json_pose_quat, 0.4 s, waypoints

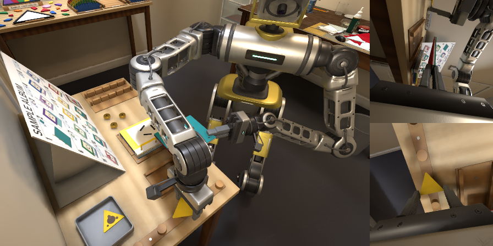R 550 -109 39, 0 0 -100, -55 -83 0, 58. L 314 -106 69, 59 -81 0, 0 0 100, 7. Base. Camera 796 -59 582, -69 -19 -70, -30 95 4
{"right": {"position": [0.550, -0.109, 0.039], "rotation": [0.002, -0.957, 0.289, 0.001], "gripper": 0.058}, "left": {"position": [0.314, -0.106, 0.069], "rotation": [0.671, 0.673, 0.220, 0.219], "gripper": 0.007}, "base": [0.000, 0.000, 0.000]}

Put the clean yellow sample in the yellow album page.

{"right": {"position": [0.527, -0.137, 0.096], "gripper": 0.053}, "left": {"rotation": [0.672, 0.672, 0.220, 0.219], "gripper": 0.000}}
